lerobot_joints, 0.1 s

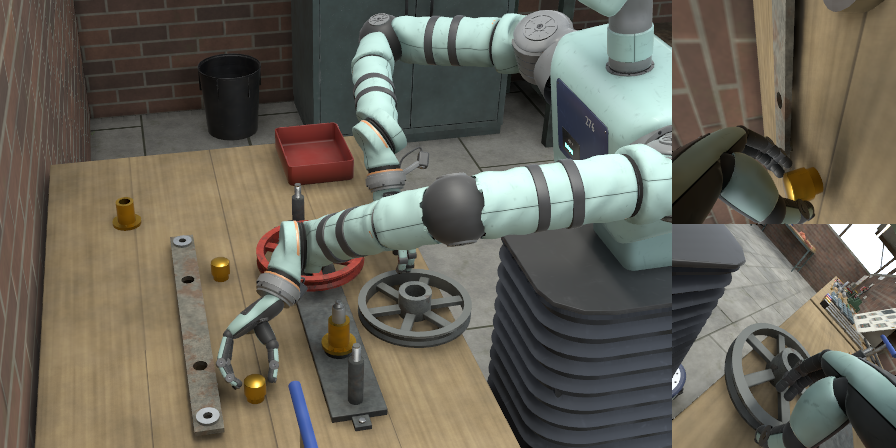R joints 75 59 -77 122 100 -51 -1, 375 -53 49, -1 1 -100, -1 100 1, 38, tips 12 13 104, 18 65 105, 3 64 105. L joints 98 22 -112 61 82 -94 91, 650 170 31, -3 73 -69, -100 -5 -1, 38, tips 13 -14 105, 17 -65 106, 4 -63 105. Torso joints 217. Base. Camera 760 1247 970, -18 -83 -53, -98 21 0
{"right_j1.pos": 75.1, "right_j2.pos": 58.6, "right_j3.pos": -76.5, "right_j4.pos": 122.3, "right_j5.pos": 99.8, "right_j6.pos": -51.2, "right_j7.pos": -1.4, "right_grip.pos": 48, "right_thumb_x.pos": 12.4, "right_thumb_y.pos": 13.4, "right_thumb_z.pos": 104.0, "right_index_x.pos": 17.7, "right_index_y.pos": 64.6, "right_index_z.pos": 105.0, "right_middle_x.pos": 3.2, "right_middle_y.pos": 64.3, "right_middle_z.pos": 105.0, "left_j1.pos": 98.3, "left_j2.pos": 21.9, "left_j3.pos": -112.1, "left_j4.pos": 60.6, "left_j5.pos": 82.3, "left_j6.pos": -94.2, "left_j7.pos": 91.0, "left_grip.pos": 47, "left_thumb_x.pos": 13.4, "left_thumb_y.pos": -13.6, "left_thumb_z.pos": 104.8, "left_index_x.pos": 17.4, "left_index_y.pos": -64.7, "left_index_z.pos": 105.6, "left_middle_x.pos": 3.5, "left_middle_y.pos": -63.2, "left_middle_z.pos": 105.4, "t1.pos": 216.5, "forward.pos": 0.0, "left.pos": 0.0, "turn_left.pos": 0.0}

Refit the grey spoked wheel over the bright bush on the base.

{"right_j1.pos": 75.1, "right_j2.pos": 58.6, "right_j3.pos": -76.5, "right_j4.pos": 122.3, "right_j5.pos": 99.8, "right_j6.pos": -51.2, "right_j7.pos": -1.4, "right_grip.pos": 48, "right_thumb_x.pos": 12.2, "right_thumb_y.pos": 13.6, "right_thumb_z.pos": 104.0, "right_index_x.pos": 17.7, "right_index_y.pos": 64.7, "right_index_z.pos": 104.9, "right_middle_x.pos": 3.7, "right_middle_y.pos": 65.0, "right_middle_z.pos": 105.3, "left_j1.pos": 99.4, "left_j2.pos": 20.8, "left_j3.pos": -111.1, "left_j4.pos": 59.7, "left_j5.pos": 84.0, "left_j6.pos": -95.8, "left_j7.pos": 90.3, "left_grip.pos": 57, "left_thumb_x.pos": 12.6, "left_thumb_y.pos": -9.9, "left_thumb_z.pos": 104.8, "left_index_x.pos": 17.4, "left_index_y.pos": -68.7, "left_index_z.pos": 105.6, "left_middle_x.pos": 3.6, "left_middle_y.pos": -68.0, "left_middle_z.pos": 105.4, "t1.pos": 216.5, "forward.pos": 0.1, "left.pos": 0.1, "turn_left.pos": 0.0}
